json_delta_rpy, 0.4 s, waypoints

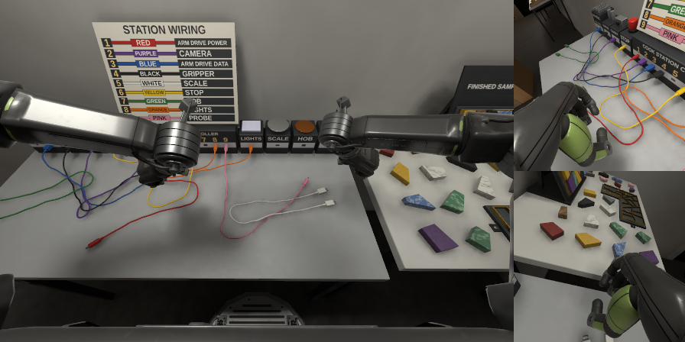R 496 -290 943, 31 -7 -95, -21 -98 0, 11, tips 17 28 106, 18 65 108, 7 43 74, -10 40 66, -22 39 59. L 424 219 998, 30 -5 -95, -13 -99 1, 11, tips 18 -28 106, 18 -66 107, 6 -43 74, -10 -41 66, -22 -39 60. Base. Head 0 51. Camera 99 -1 1416, 62 0 -78, 0 -100 0

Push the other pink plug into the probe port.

{"right": {"position": {"x": 9.5, "y": 95.2, "z": -68.1}, "rotation": {"roll": 0.5, "pitch": 1.2, "yaw": -13.1}, "grip": 0.10, "thumb": {"thumb_x": 0.1, "thumb_y": 0.8, "thumb_z": -0.3}, "index": {"index_x": 0.8, "index_y": -0.2, "index_z": 0.0}, "middle": {"middle_x": 0.0, "middle_y": 0.2, "middle_z": -0.2}, "ring": {"ring_x": -0.1, "ring_y": -0.1, "ring_z": -0.5}, "little": {"little_x": 0.7, "little_y": 0.0, "little_z": -0.7}}, "left": {"position": {"x": 0.2, "y": 0.9, "z": -0.5}, "thumb": {"thumb_x": -0.2, "thumb_y": 0.0, "thumb_z": -0.2}, "index": {"index_x": -0.2, "index_y": 0.3, "index_z": -0.1}, "middle": {"middle_x": 0.0, "middle_y": -0.1, "middle_z": 0.2}, "ring": {"ring_x": 0.0, "ring_y": -0.1, "ring_z": -0.3}, "little": {"little_x": 0.2, "little_y": 0.0, "little_z": 0.0}}}
